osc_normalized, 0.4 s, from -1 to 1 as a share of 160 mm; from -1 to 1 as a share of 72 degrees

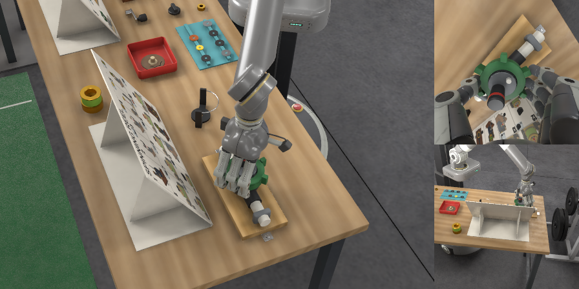R 700 1 96, 1 0 -100, 94 -33 1, 87, tips 0 -64 175, 30 52 178, 0 47 178, -30 52 178. Camera 1629 29 1272, -65 -7 -76, -14 99 3

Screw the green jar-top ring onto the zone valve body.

[-0.028, -0.025, -0.003, 0.001, -0.001, -0.652, 0.05, 0.000, 0.000, 0.000, 0.000, 0.000, 0.000, 0.000, 0.000, 0.000, 0.000, 0.000, 0.000]
